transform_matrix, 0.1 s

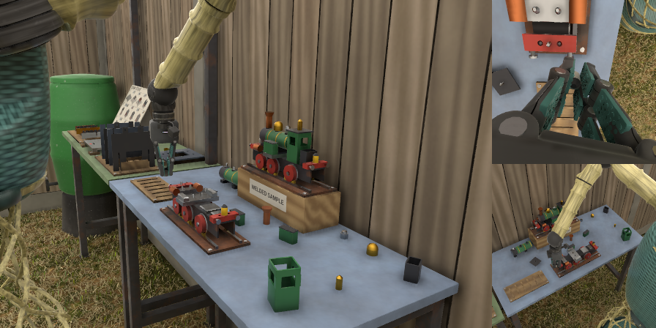R 595 129 130, 1 0 -100, -85 52 -1, 11. Base. Camera -166 -903 484, 71 65 -26, 68 -73 2
matrix: -0.519 -0.855 0.009 0.595 -0.855 0.519 0.000 0.129 -0.004 -0.007 -1.000 0.130; gripper: 0.011
base: 0.000 0.000 0.000

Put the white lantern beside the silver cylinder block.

matrix: -0.520 -0.854 0.006 0.611 -0.854 0.520 -0.002 0.097 -0.002 -0.006 -1.000 0.134; gripper: 0.000
